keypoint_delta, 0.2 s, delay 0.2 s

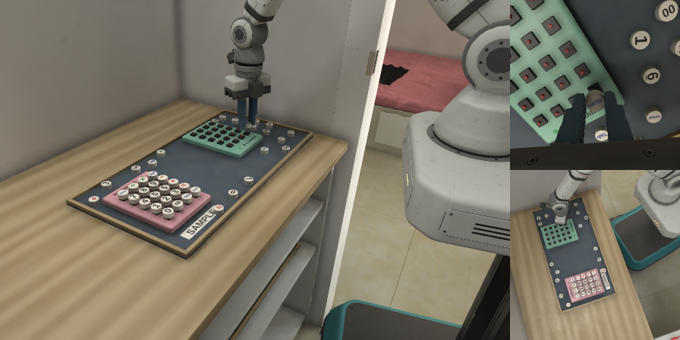R -3 418 955, 1 100 -1, 83 0 56, 19. Base. Camera 482, 2 51 86, 100 -4 0

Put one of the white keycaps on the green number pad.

R501516500490501496507501507
